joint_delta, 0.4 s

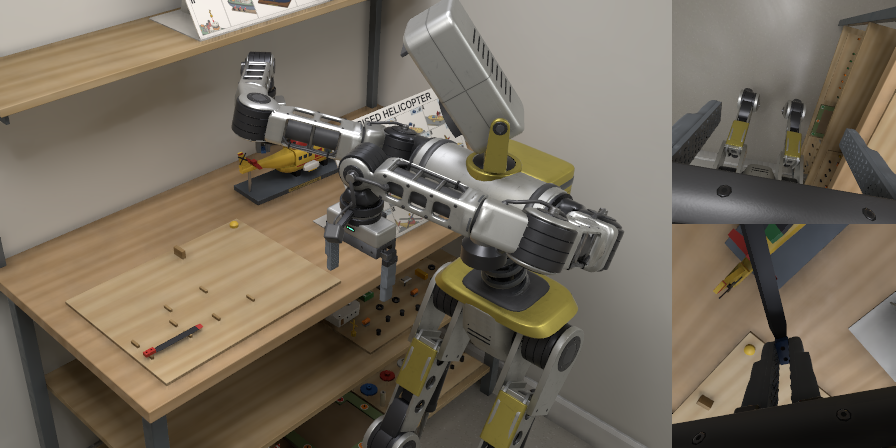R joints 107 46 80 90 78 88 -14, 35 -659 180, 0 1 -100, -84 55 0, 11. L joints 119 13 -90 85 117 -98 74, 403 2 322, 0 0 -100, 0 -100 0, 110. Torso joints 385. Base. Camera 1305 817 1200, -61 -59 -54, -70 71 2

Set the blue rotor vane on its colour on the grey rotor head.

R584721377296528538309489
